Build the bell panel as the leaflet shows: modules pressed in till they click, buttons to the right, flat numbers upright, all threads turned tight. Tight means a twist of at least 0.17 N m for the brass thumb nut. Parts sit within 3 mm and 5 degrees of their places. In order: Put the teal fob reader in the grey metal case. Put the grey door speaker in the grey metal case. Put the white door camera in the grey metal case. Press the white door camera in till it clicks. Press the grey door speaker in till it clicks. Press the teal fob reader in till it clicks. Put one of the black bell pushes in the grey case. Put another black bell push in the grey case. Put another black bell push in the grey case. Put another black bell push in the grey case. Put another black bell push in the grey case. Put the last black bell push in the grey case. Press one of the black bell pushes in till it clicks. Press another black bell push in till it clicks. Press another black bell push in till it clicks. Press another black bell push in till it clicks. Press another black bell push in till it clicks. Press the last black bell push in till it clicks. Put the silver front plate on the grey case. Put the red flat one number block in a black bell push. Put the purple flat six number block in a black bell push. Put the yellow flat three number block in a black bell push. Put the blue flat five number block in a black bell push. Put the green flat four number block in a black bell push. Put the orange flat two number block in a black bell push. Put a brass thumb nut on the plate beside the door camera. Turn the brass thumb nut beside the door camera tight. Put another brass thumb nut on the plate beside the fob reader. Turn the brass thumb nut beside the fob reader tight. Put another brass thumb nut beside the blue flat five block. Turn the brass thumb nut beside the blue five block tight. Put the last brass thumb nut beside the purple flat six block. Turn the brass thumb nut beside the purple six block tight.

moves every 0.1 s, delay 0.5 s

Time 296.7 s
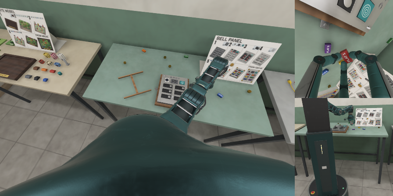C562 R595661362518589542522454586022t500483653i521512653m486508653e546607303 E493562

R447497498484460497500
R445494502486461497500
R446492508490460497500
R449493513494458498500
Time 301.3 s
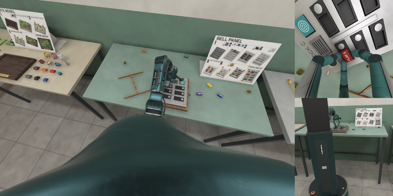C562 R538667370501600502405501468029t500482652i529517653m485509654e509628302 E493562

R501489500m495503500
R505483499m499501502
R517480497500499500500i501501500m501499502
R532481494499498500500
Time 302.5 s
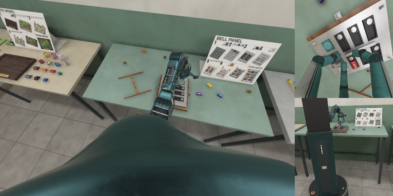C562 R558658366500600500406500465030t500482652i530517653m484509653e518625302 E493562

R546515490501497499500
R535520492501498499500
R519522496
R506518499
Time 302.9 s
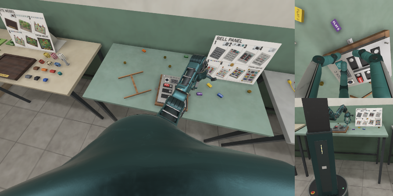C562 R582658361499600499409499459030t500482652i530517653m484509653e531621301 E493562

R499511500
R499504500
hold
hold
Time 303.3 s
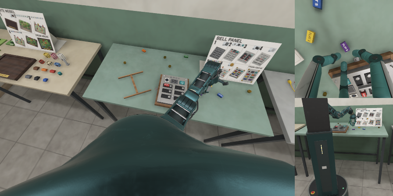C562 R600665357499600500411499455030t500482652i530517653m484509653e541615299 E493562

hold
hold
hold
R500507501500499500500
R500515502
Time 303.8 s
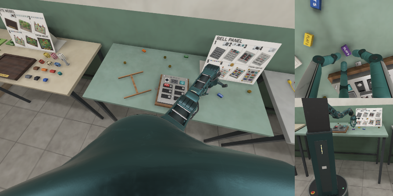C562 R601669357500600500411500455030t500482652i530517653m484509653e542615299 E493562

R500518502500499500500
R500517501
R500514499
R500510497
R500505498
R500502499
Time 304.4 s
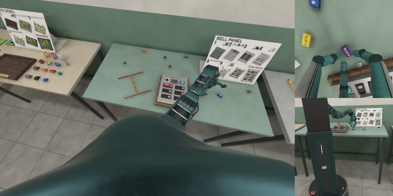C562 R601672357500600500411500455030t500482652i530517653m484509653e542615299 E493562

hold
hold
hold
Ri489494500
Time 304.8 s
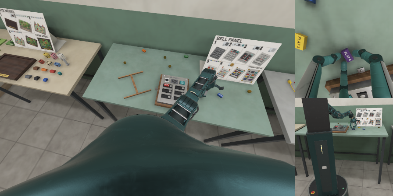C562 R601678357500600500411500454030t500482652i530517653m484509653e542615299 E493562

hold
hold
Ri494496499
Ri491495497
Ri488493495m501499499
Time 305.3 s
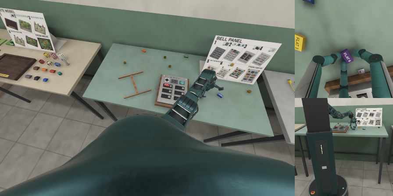C562 R601678357500600500411500454030t500482652i530517653m484509653e542615298 E493562

Ri486492494
Ri484491492m502499498
Rt500501499i483490491m503498498
Ri483490491m504498499
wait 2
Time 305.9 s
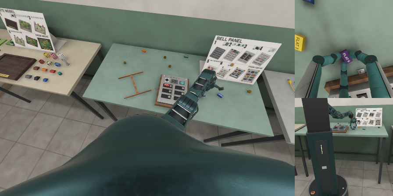C562 R601678357500600500411500454024t500482653i521512654m484509653e542615298 E493562

R500489500
R500477500
R500465499500507500500
R500461497500516501500
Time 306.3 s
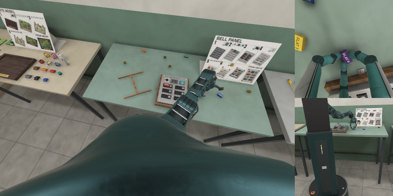C562 R601678357500600500411500454024t500481652i520512653m484509652e542615298 E493562

R501469495501529502500
R502483493503541504500
R502492491505547507500
R503495490506548508500
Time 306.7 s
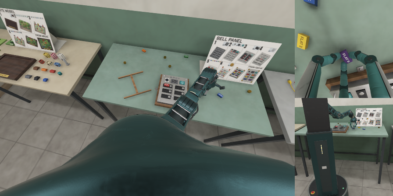C562 R601674357500600500411500454024t500481652i520512653m484509653e542615298 E493562

R503497489507549508500
R502499489506549507500
R502500488506549507500
R503500488505549507500
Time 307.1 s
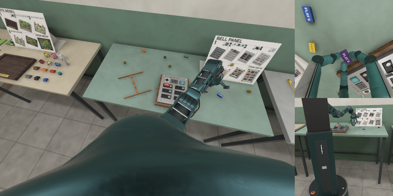C562 R601662355497600503400498491024t500481652i520512653m484509653e543612301 E493562

R504501488505548507500
R506501489505548507500
R508502490505548507500
R511501493506548506500
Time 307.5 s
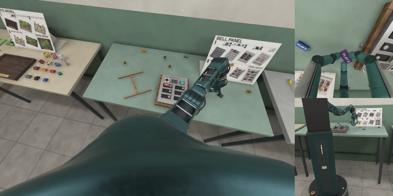C562 R602661351493598517418485556024t500481652i520512653m484509653e547606302 E493562

R514501495508547505500
R516501497508547505500
R514501495507547506500
R511499493505547507500
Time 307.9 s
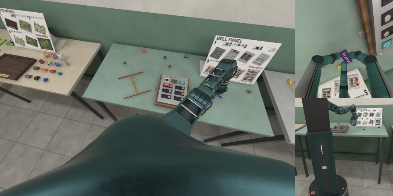C562 R604661346500596528475473593024t500481652i520512653m484509653e552602300 E493562

R507500489503547509500
R505500487501547511500
R501501482499546513500
R499501480497545514500
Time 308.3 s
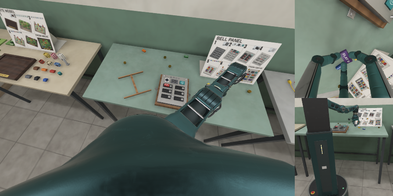C562 R609662344513593534541464584024t500481652i520512653m484509653e558597297 E493562

R497500477496544515500
R497497475495544516500
R499495472495544515500
R502494471495544513500
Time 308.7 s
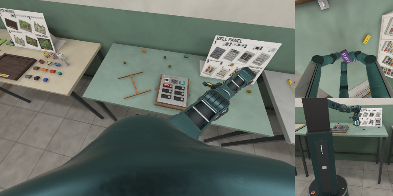C562 R613662340522594525588469537024t500481652i520512653m484509653e562595293 E493562

R505497473497541509500
R506500478499535505500
R504501487500522502500
hold
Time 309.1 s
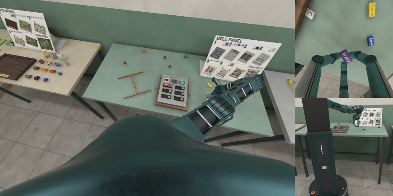C562 R612662331512599508597490476024t500481652i520512653m484509653e566597288 E493562

hold
hold
B502500503
B507500512
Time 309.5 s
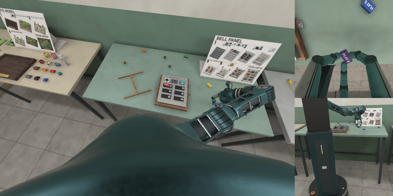C562 R613660320500600500569500427024t500481652i520512653m484509653e565606279 E493562

B515500526
R498500503 B523501541
R498501504499500500500 B530502554
R498501504 B536502564
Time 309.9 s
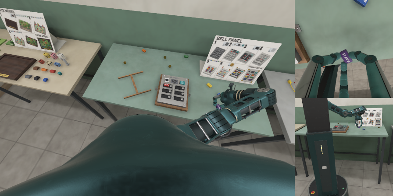C562 R614660319500600501563500422024t500481652i520512653m484509653e565607277 E493562

B541503570
R499499501 B544503575
B545503578
B545503577
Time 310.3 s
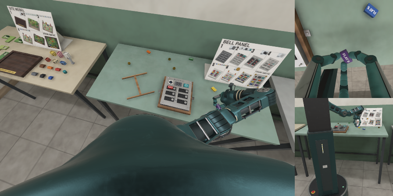C562 R613660319500600501563501422024t500481652i520512653m484509653e564608279 E493562

B544503575
B540503569
B535502561
B529502550
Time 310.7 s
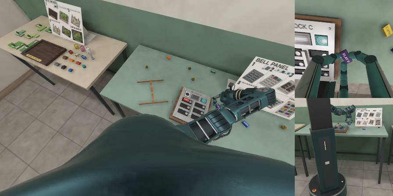C562 R613660319500600500563500422024t500481652i520512653m484509653e564607278 E493562

R500499497 B522501537
B514501523
R501500497 B506501510
R502499496 B497500504
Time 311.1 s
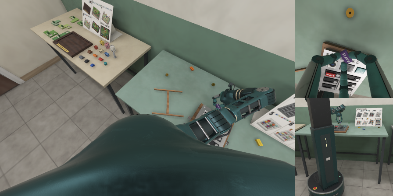C562 R613661319500600500563500422024t500481652i520512653m484509653e565607277 E493562

B489500506
B481500512
B473500518
B465500523
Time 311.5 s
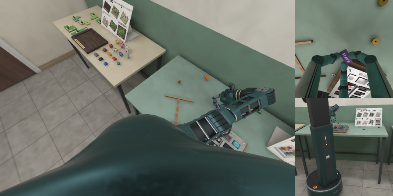C562 R613660319500600500563500422024t500481652i520512653m484509653e565607277 E493562

R499499500 B458499528
B451499532
B445499535
R500500498 B440498537
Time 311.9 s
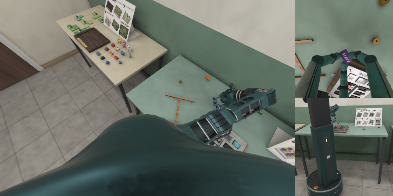C562 R614660318500600500563500422024t500481652i520512653m484509653e565607277 E493562

B435498542
B431497543
B429497544
B427497545
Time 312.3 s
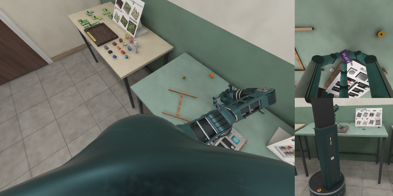C562 R614660319500600500563500422024t500481652i520512653m484509653e565607277 E493562

B425497545
B425497547
R500500500 B426496546
B427497545
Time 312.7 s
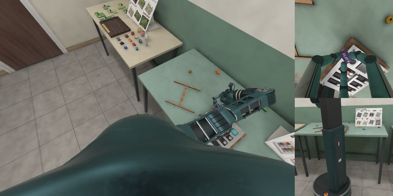C562 R614660319500600500563500422024t500481652i520512653m484509653e565607277 E493562

B429497542
B433497540
B437497539
B442498534
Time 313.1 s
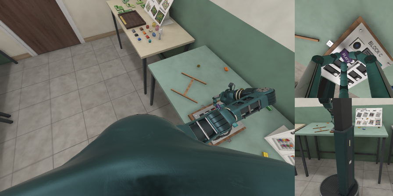C562 R613660319500600500563500422024t500481652i520512653m484509653e565607277 E493562

B447498530
B454498527
B461499524
B468499518
